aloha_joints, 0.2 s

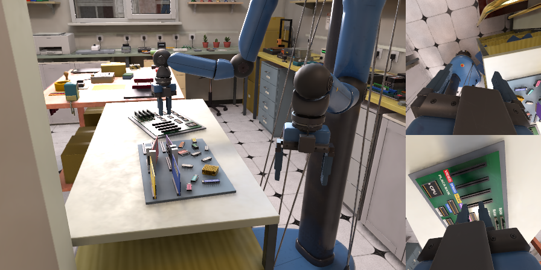R joints 23 8 93 0 -102 -115, 456 -375 72, 0 0 -100, 100 3 0, 25. L joints 28 -6 118 0 -111 25, 354 365 114, 1 1 -100, 81 -59 0, 94. Torso joints 805. Base. Camera 827 879 477, -37 -85 -37, -92 40 0
[0.496, -0.103, 2.053, -0.005, -1.933, 0.443, 1.00, 0.401, 0.148, 1.631, -0.003, -1.779, -1.999, 0.26, 0.805, 0.000, 0.000, 0.000]

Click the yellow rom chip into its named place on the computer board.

[0.497, -0.103, 2.052, -0.004, -1.933, 0.443, 1.00, 0.286, 0.073, 1.721, 0.004, -1.798, -1.768, 0.26, 0.805, 0.000, 0.000, 0.000]
